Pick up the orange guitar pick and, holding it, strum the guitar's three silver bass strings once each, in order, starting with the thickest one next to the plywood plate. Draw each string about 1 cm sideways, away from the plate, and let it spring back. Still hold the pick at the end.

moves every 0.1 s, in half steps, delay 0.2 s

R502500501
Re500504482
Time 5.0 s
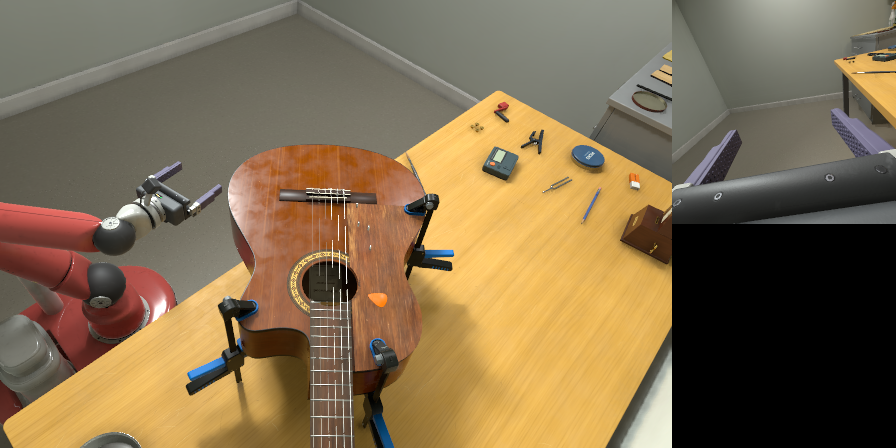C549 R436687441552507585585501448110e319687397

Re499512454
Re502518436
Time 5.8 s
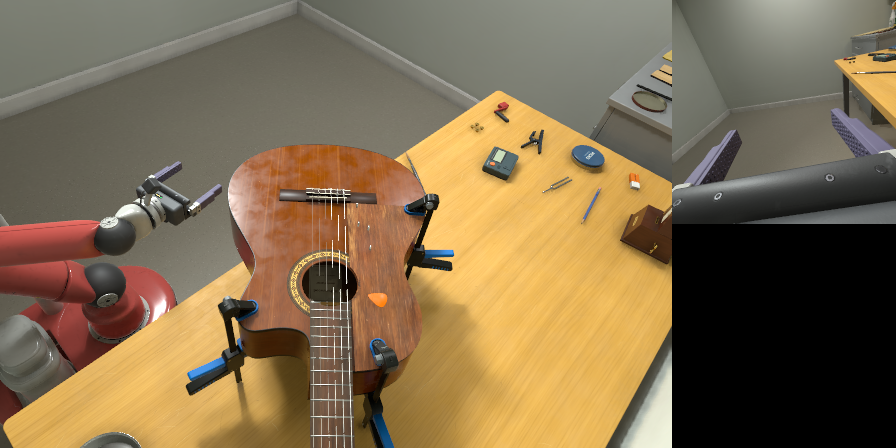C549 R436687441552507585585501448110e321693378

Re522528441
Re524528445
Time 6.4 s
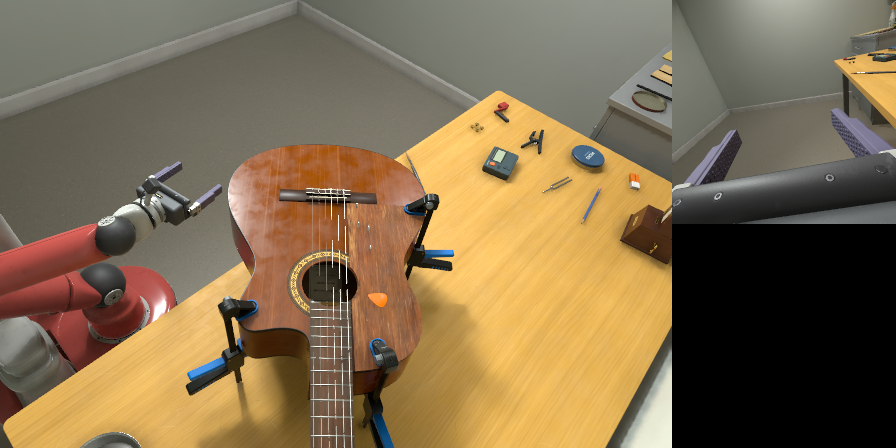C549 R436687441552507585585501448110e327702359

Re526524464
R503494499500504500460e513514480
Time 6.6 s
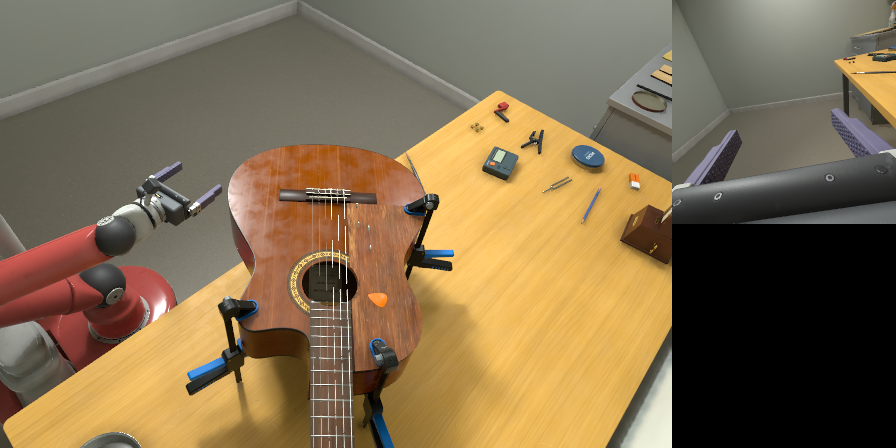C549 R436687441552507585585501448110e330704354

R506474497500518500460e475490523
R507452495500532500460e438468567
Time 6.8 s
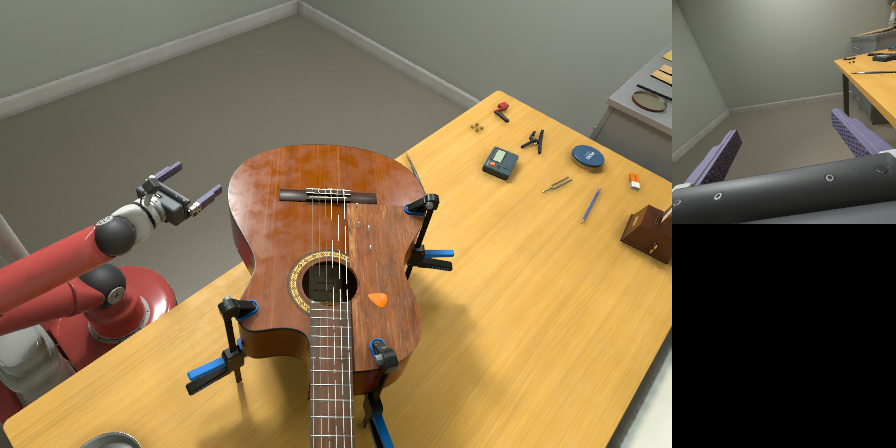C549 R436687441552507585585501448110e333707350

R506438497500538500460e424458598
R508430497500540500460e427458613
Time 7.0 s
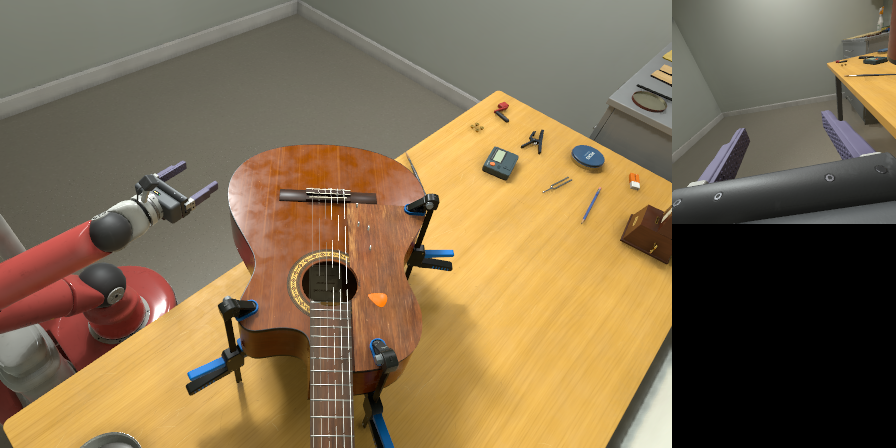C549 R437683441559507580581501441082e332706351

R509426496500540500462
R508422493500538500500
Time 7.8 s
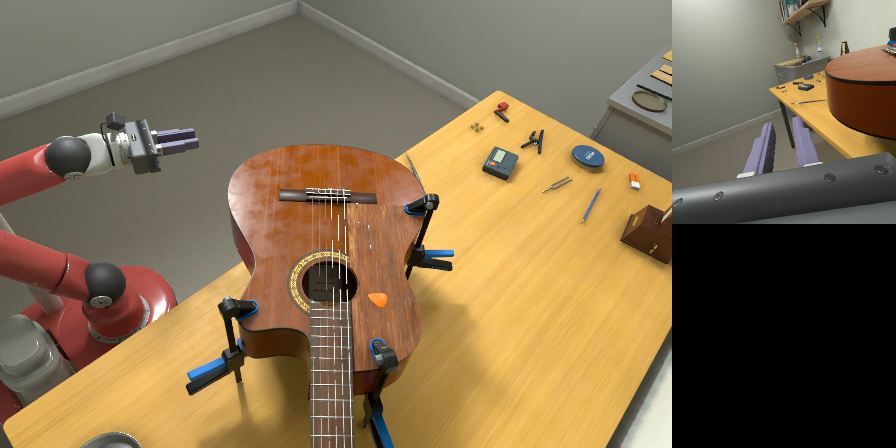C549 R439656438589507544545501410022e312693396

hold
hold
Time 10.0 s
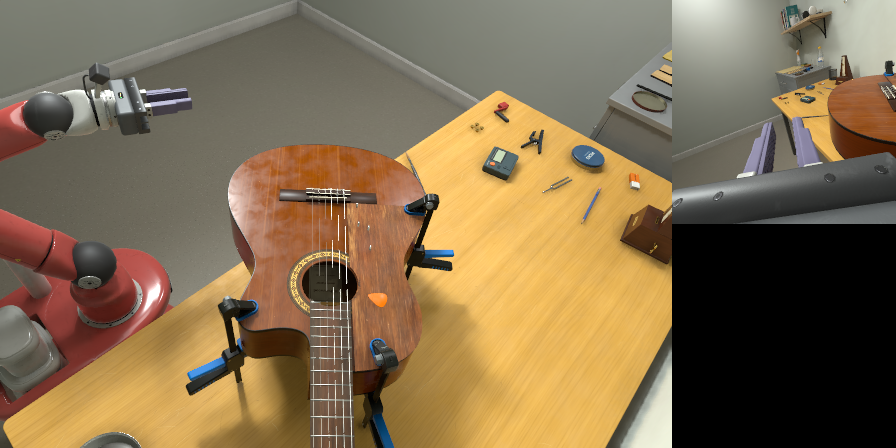C549 R439631438589507545545501411022e312670397

hold
hold
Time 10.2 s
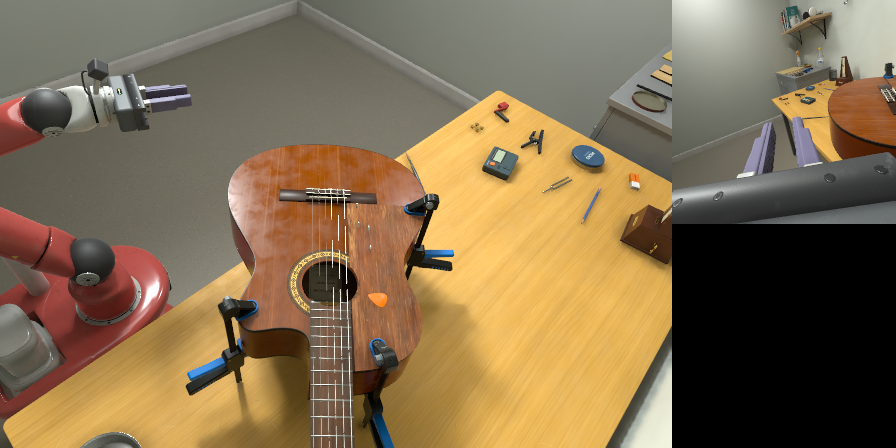C549 R439631438589507545545501411022e311667396

hold
R533492479502506505500e521482507
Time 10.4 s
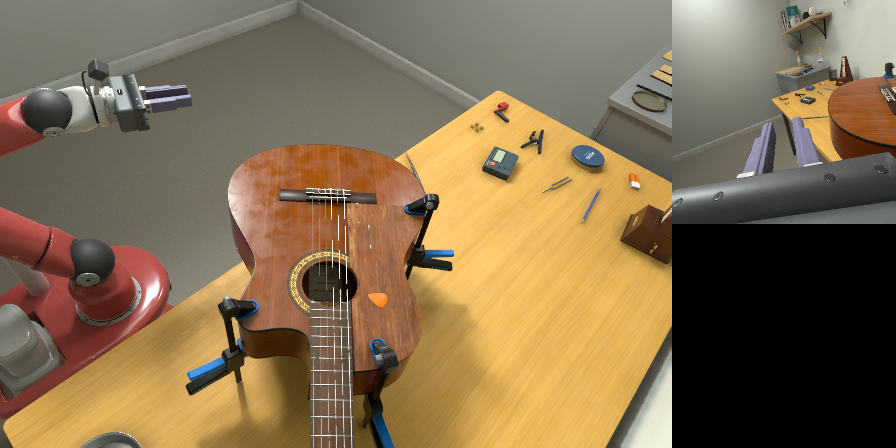C549 R439631438589507545545501411022e312667396

R564486459501512512500e544464516
R585484441501516516500e560456518
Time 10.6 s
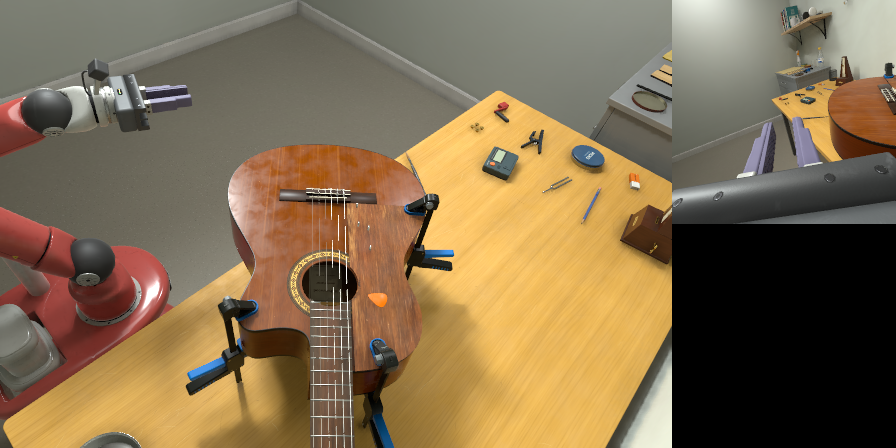C549 R439630438589507544545501410022e312667396

R587484433501518516500e567458515
R587486424502520514500e571462510
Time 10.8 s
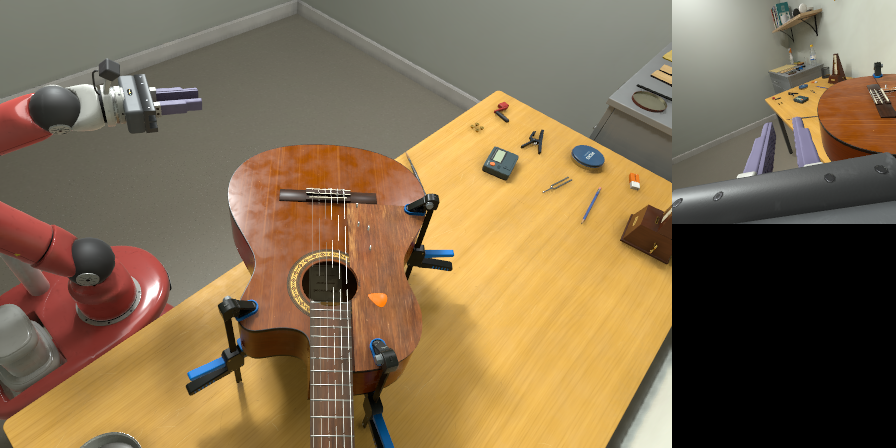C549 R447629433591511540540503408022e316663398

R586490421502520514500e573464507
R581494418499522515500e572466522
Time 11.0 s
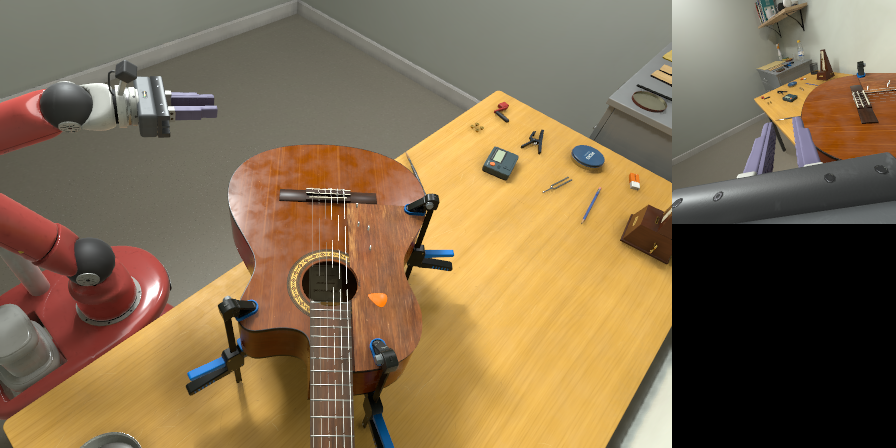C549 R456627425593516534533506406022e323659399

R579498415499522515500e575466537
R576504411499522515500
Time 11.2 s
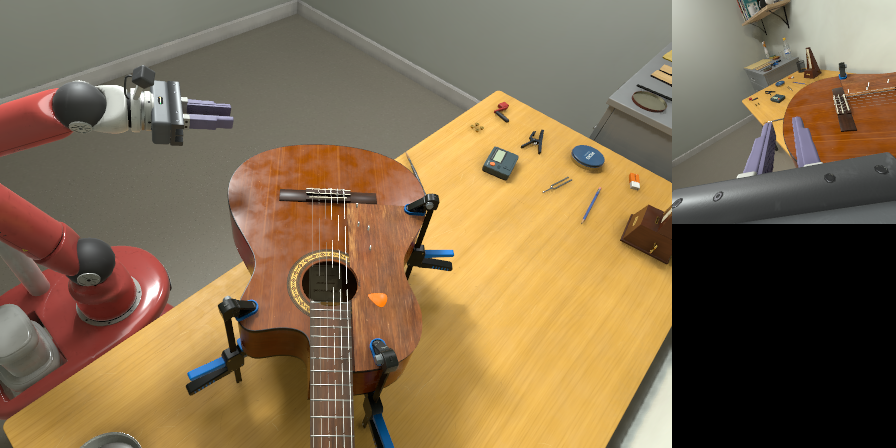C549 R465626417594521527526508404022e331655400

R572508409499522515500
R567510406496524516500
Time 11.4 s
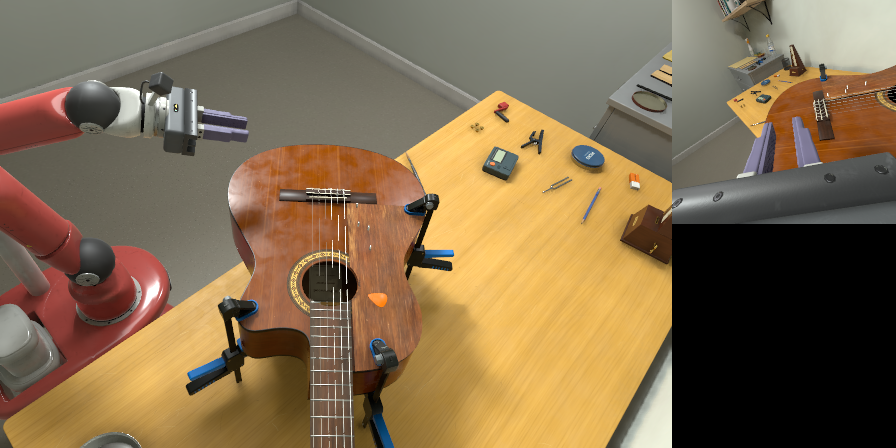C549 R472626408594527520518509402022e339651403

R561514405496524516500
R556518405496524516500
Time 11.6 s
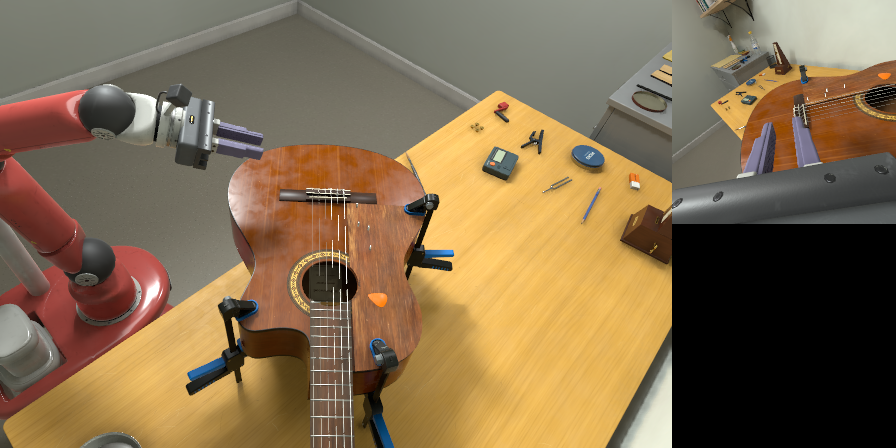C549 R480627398594533512510509401022e347649406

R553520403496524516500
R549522402494524515500
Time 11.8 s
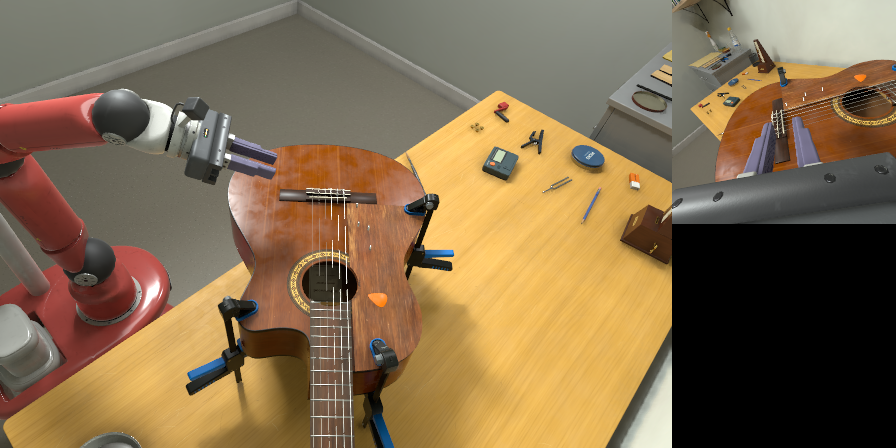C549 R486629388592538504501508400022e356647408

R545526402493524517500
R538528407493522517500
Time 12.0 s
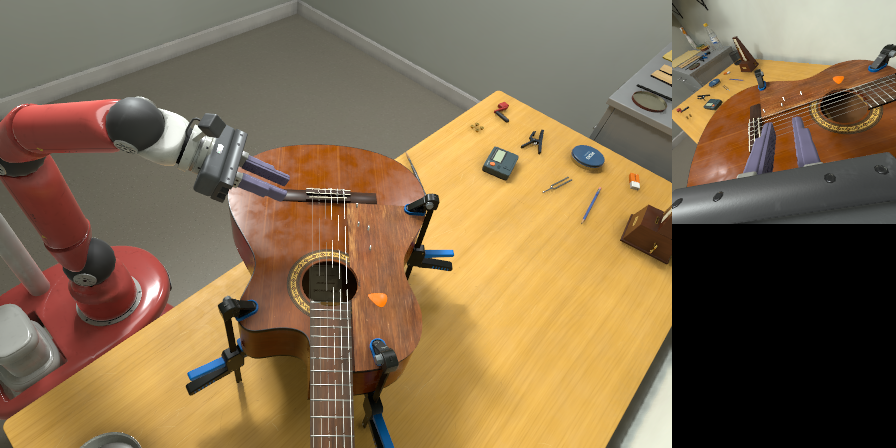C549 R491631378590544495492506401022e365646410

R531526419494520515500
R517516450
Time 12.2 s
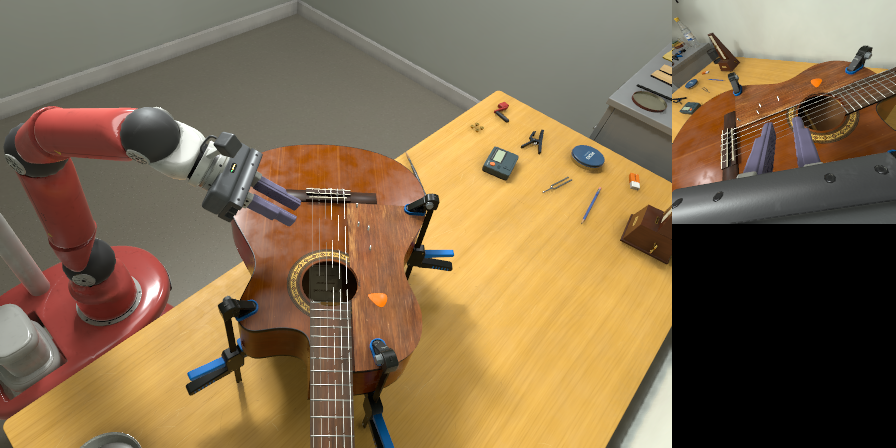C549 R496634368586549487483503401022e375647410

R505506482499506502500
hold
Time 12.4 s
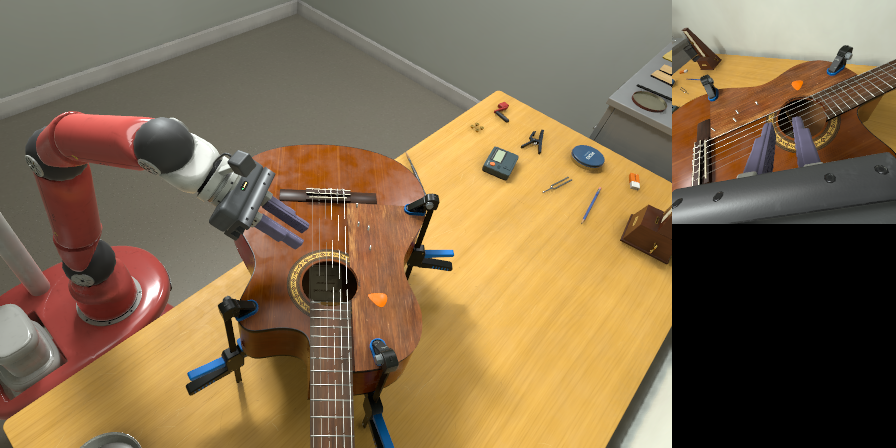C549 R499637360582553481477500403022e383648410

hold
R499498502
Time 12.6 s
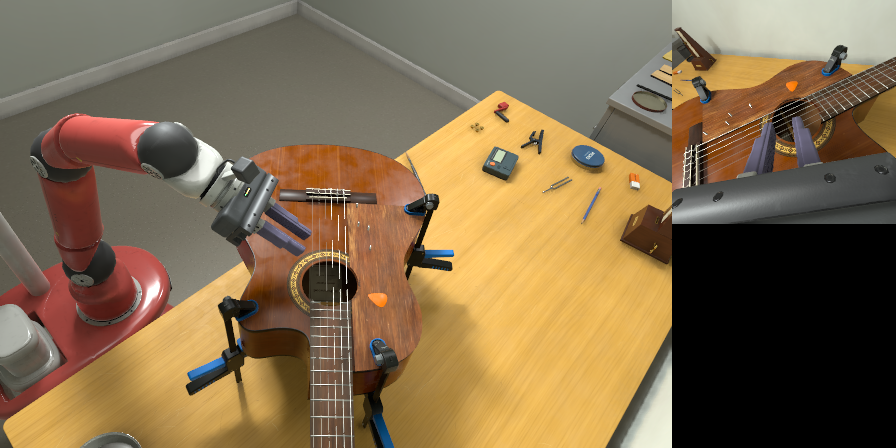C549 R499637359582553480476500403022e386648410

hold
R518504496
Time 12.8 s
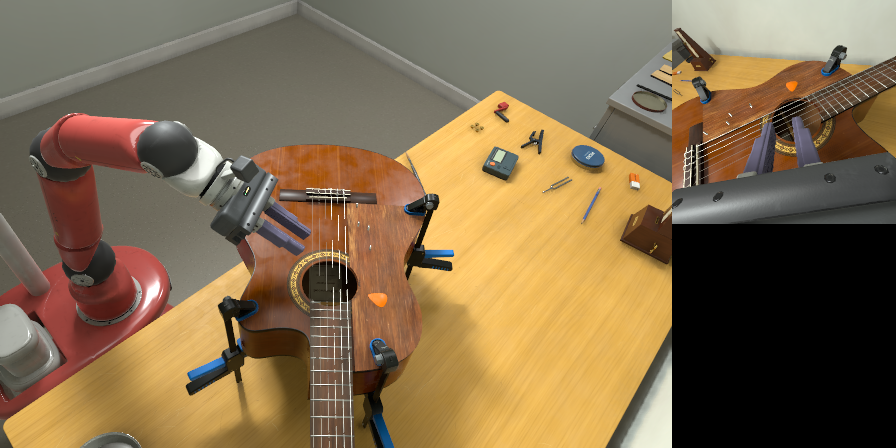C549 R499637359582553480476500403022e385648410

R551514484499504497500
R578526476497508496500
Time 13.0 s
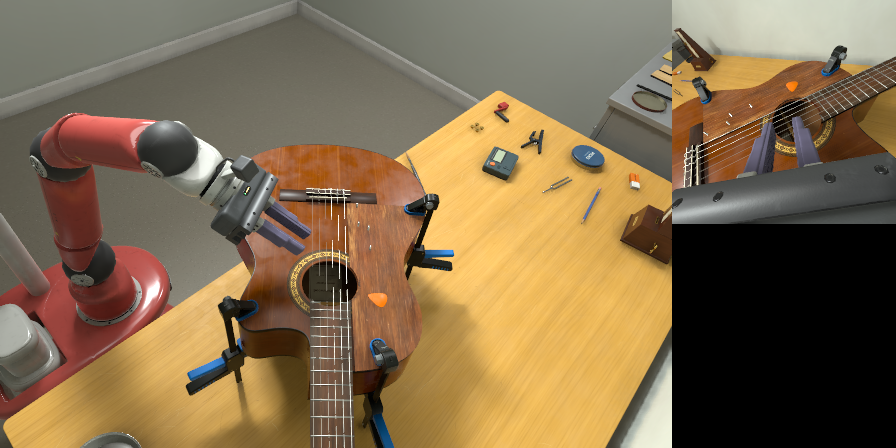C549 R499637359582553480476500403022e385648410

R585528475497508496500
R584524474498508495500
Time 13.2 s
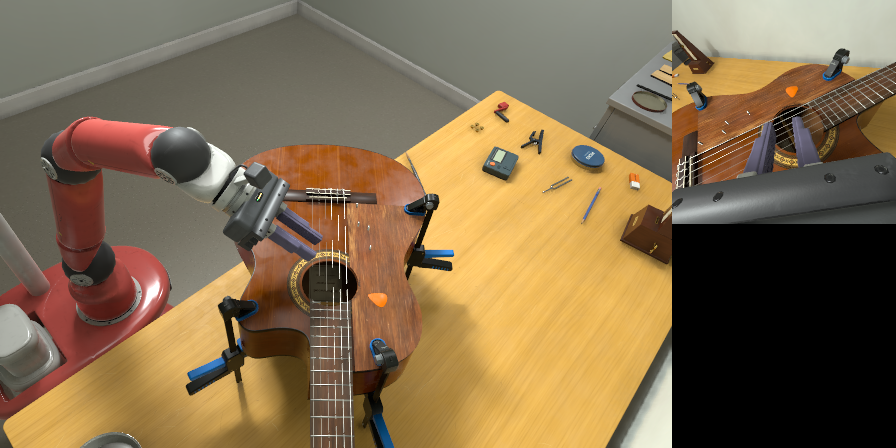C549 R506639357582552478474500403022e390649410

R584524474498508495500
R584524474498508495500
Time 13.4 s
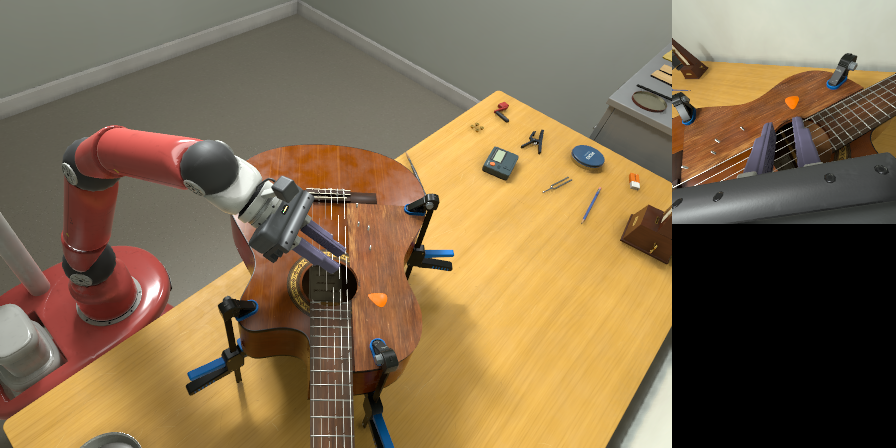C549 R515642354582551475471500404022e398652409

R584524474498508495500
R567522479
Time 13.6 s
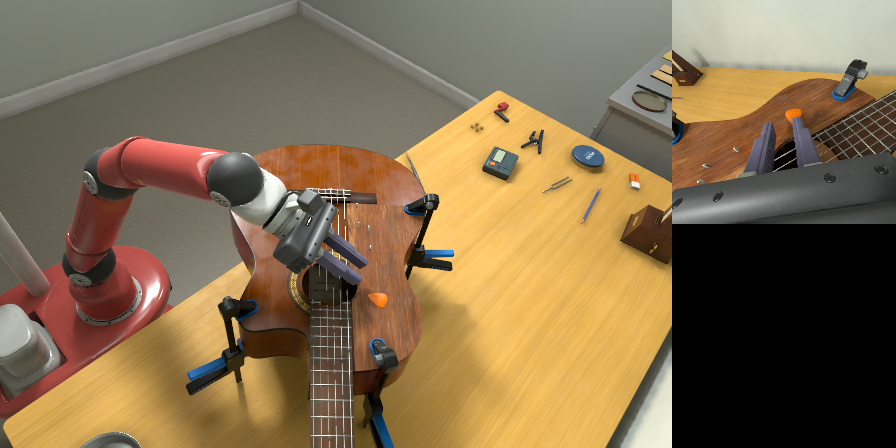C549 R524645351582550472468500405022e407655407

R538520488499502497500
R509512496
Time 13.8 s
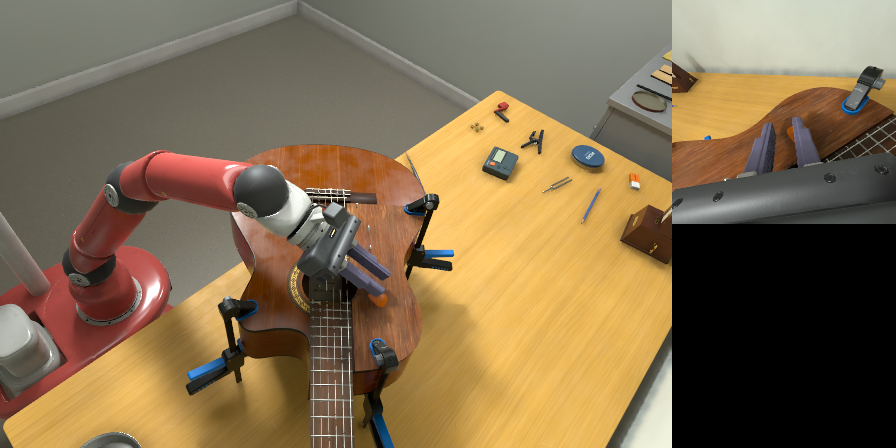C549 R533648349582549470466500406022e416661404

R497506501
R498504499
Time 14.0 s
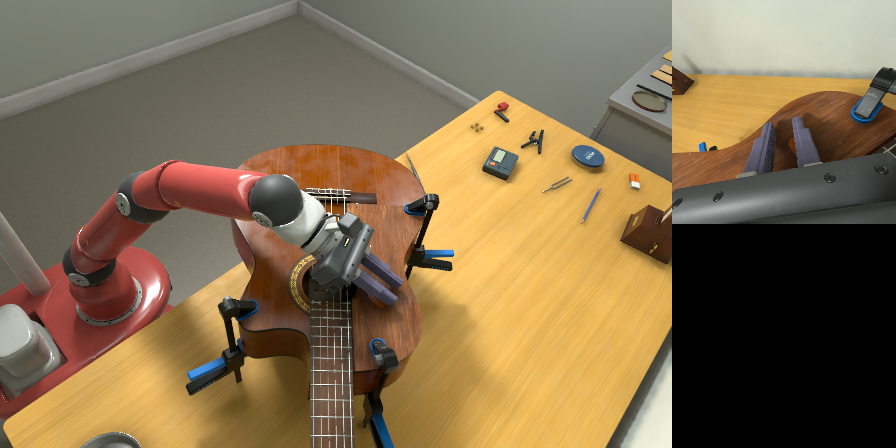C549 R536650347582548470465500406022e421664402

R498506499
hold
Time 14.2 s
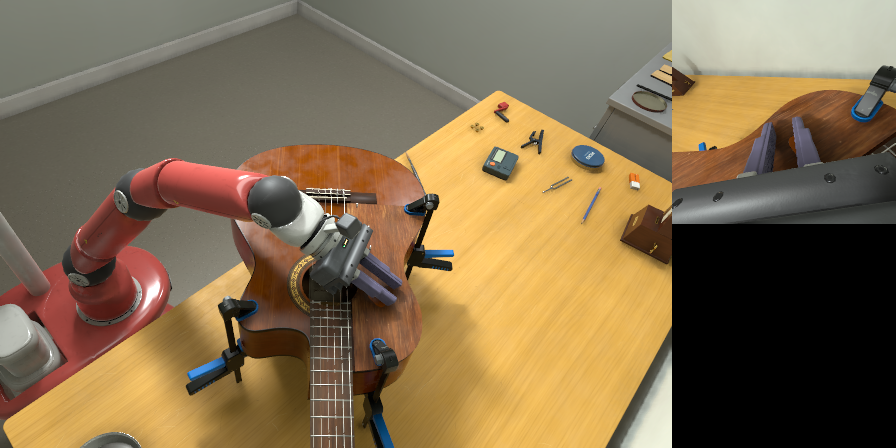C549 R536650348582548470465500406022e420663403

hold
R500508500
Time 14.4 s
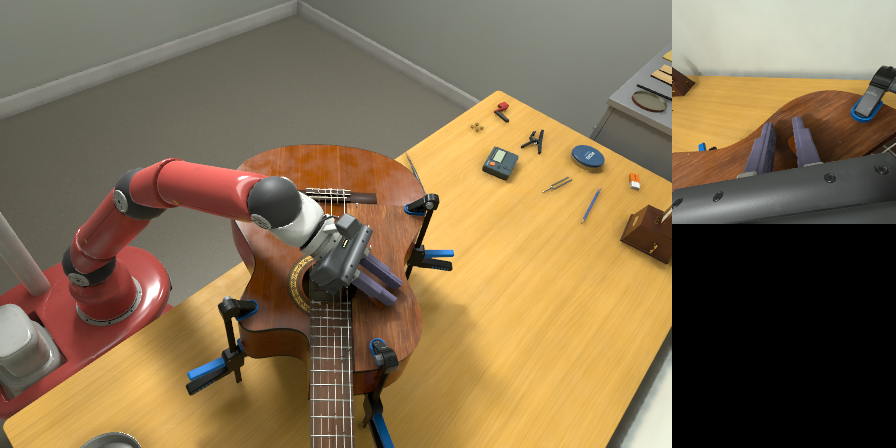C549 R535650347583547469465500406022e420663403

hold
hold
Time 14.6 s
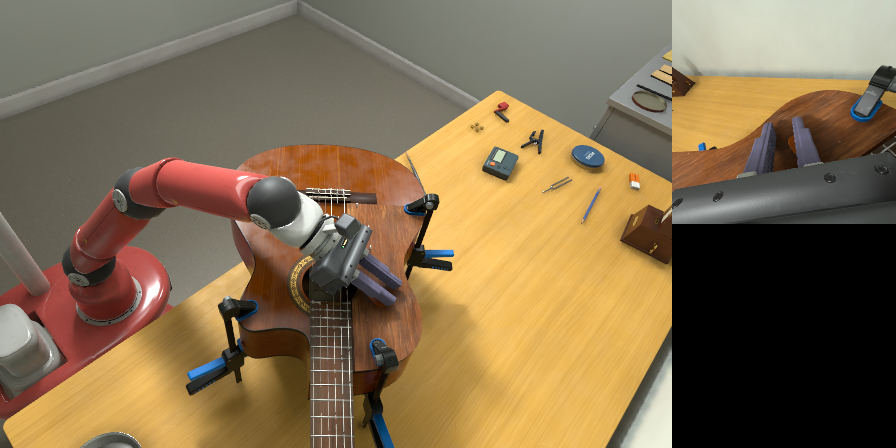C549 R535650347583547469465500406022e420663403

R489504503501492503500
R479502509501486503500
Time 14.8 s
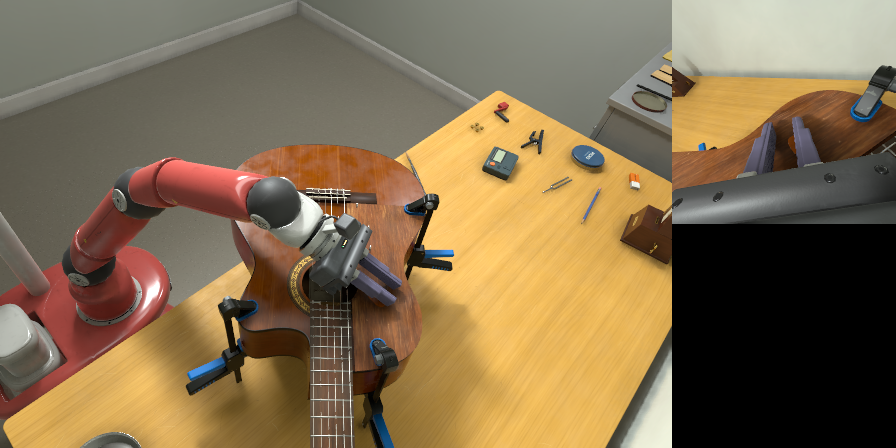C549 R535650347583547469465500406022e420663403

R475502509501482503500
R476502512502482501500
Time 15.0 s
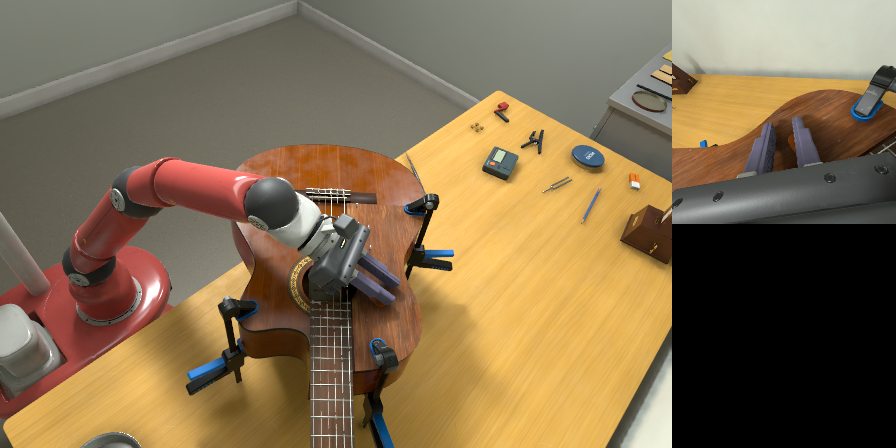C549 R534650348584547472469500405022e419662403

R478502507502488501500
R481502506
